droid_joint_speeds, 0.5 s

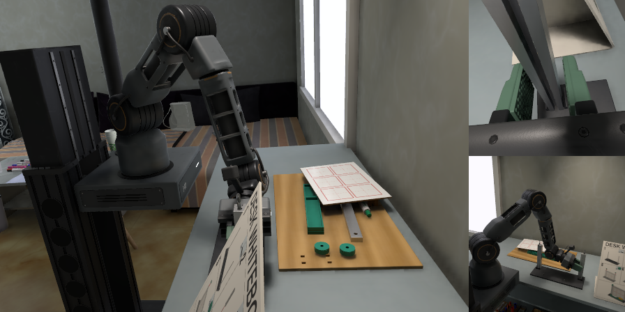R joints 35 45 118 -120 63 -15, 375 -392 95, 3 -95 -31, -100 -3 0, 34. Torso joints 526. Base. Camera 444 -902 446, -13 94 -33, 99 11 -9

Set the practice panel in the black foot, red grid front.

[0.00, -0.52, 0.12, 0.20, -0.18, -0.41, 0.64, 0.000, 0.000, 0.000, 0.000]
